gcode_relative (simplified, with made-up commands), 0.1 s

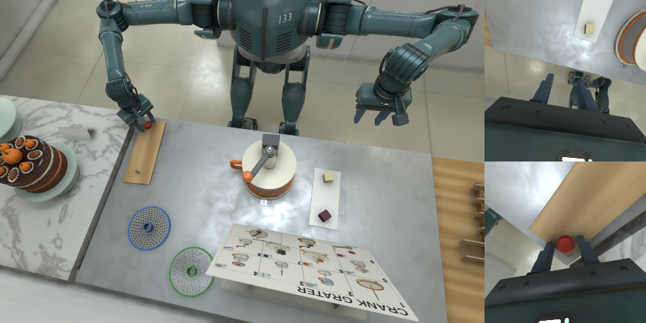R 412 -412 825, -1 -1 -100, 86 -52 0, 46. L 405 330 1020, 0 0 -100, 2 -100 0, 44. Base. Camera 839 103 1648, -37 -14 -92, -19 98 -7

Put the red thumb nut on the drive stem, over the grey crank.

T1 G91 G1 X0.1 Y0.0 Z0.0 A-0.1 B0.5 C0.0 S6.1
